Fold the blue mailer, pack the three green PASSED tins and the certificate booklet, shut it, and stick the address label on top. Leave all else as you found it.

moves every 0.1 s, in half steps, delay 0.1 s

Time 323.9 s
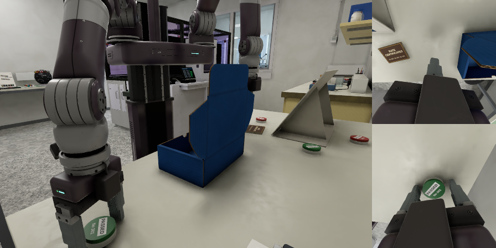C516 R462569317500600500463500407075e454461365 L555541425500600500419500441000e547416441

R500496503500500500469
hold
hold
R501498501
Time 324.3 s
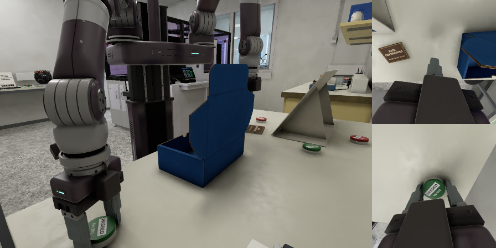C516 R462569317500600500463500407053e454461365 L555541425500600500419500441000e547416441

hold
R500498503
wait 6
R508452515500496500500
R518410532500488500500
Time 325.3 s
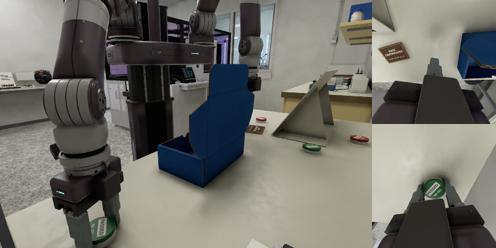C516 R462569317500600500463500407052e454461365 L555541425500600500419500441000e547416441

R538412560500478500500
R557440586501470501500
R565456598503464500500
R566460599503462500500
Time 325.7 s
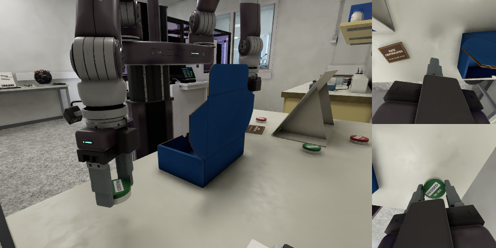C516 R469553329500600498477498403052e460438368 L555541425500600500419500441000e547416441

R565462598503462500500
R565462598503462500500
R566462599503464500500
R569462599503464500500
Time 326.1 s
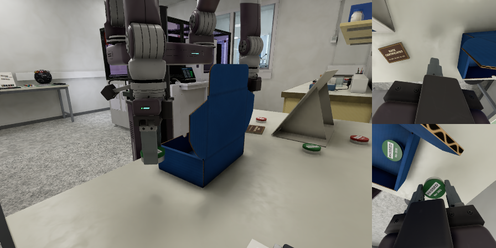C516 R483545350499600499505499400052e471424378 L555541425500600500419500441000e547416441

R572472597501462499500
R578484594501462499500
R585494590503462500500
R585506585501464499500
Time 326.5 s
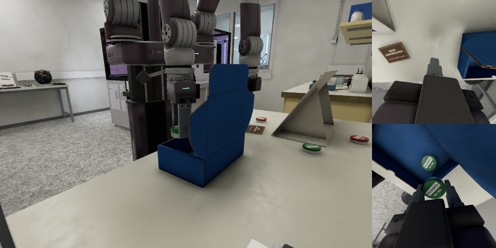C516 R500539373499600499535499406052e487416394 L555541425500600500419500441000e547416441

R572538570501470499500
R553572552501476499500
R530598530
R509606510500496497500
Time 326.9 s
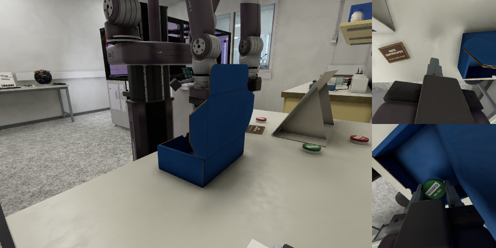C516 R513548385498600500553500415052e496424399 L555541425500600500419500441000e547416441

R500582503
R499550501
R499526501
R499514501
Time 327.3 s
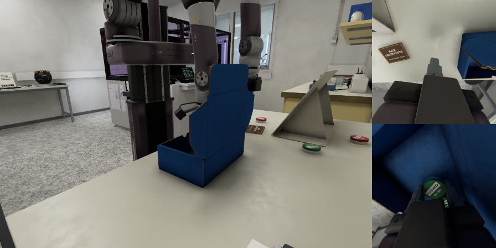C516 R515565386499600500554500416052e500440398 L555541425500600500419500441000e547416441

R499506501
R499502501500500500512
hold
hold
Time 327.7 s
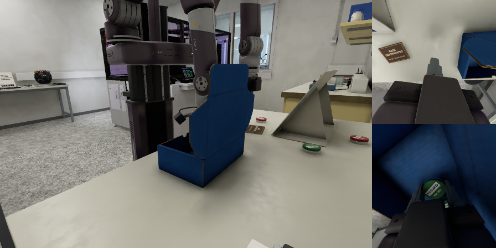C516 R514568386499600500554500416065e500443397 L555541425500600500419500441000e547416441

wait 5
R499498499
hold
hold
hold
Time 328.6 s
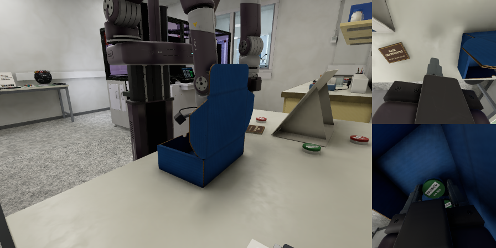C516 R514568386499600500554500416064e500443397 L555541425500600500419500441000e547416441

R499446501 L540518517500528500515
R497394500 L579536528500556500529
R487380495501502499500 L595528494497564500500
R471392489 L594512449497564500514
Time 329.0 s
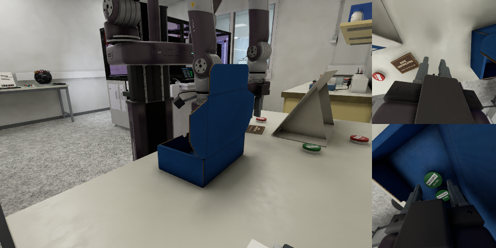C516 R514553386500600499554499416064e498432398 L566546428499600501407500464029e555420442

R438428467501506501500 L587502420499564499500
R405466449501510501500 L583498410500562497514
R388490440501512501500 L583498407500560497500
R388498440499514501500 L585500415499560499516
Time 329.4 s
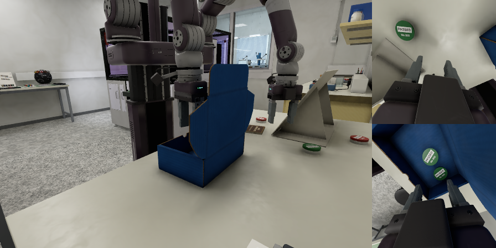C516 R499540377501600500549500413064e487417394 L586547411499600500401499510056e563428441

R388500443499514501500 L588504439499564499500
R388500443500512503500 L588516469497566497503
R388500443500512503500 L562554497496550498500
R393500446499512501500 L533584516497528497500
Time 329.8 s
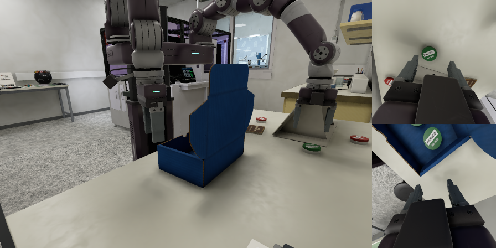C516 R476541364501600501541500409064e470416384 L604550400500600501416499554075e569443439

R432500467 L512562513
R475500490500502503500 L503522506
R494498500 L503500503497502500500
hold
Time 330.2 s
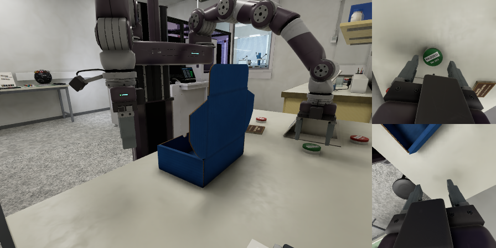C516 R465541358501600501537500407064e459417379 L606560402501600500420500560075e572455440

hold
L499500501
L497502500
L499512496
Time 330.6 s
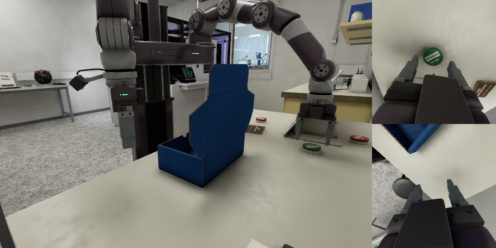C516 R465541358500600500537500407064e459417379 L606560402501600500421500561075e572455440

L499524493499500501500
L500526494
L499524499
L499516501
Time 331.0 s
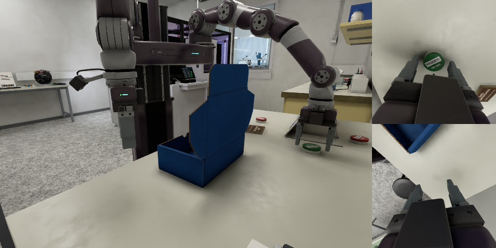C516 R465541358500600500537500407064e459417379 L606565401500600500421500561075e571462440

L499510501
L500504500
hold
hold
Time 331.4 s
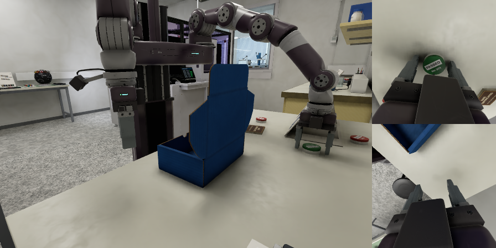C516 R465541358500600500537500407064e459417379 L606568401500600500421500561075e571465441

L500498503500500500469
hold
hold
hold
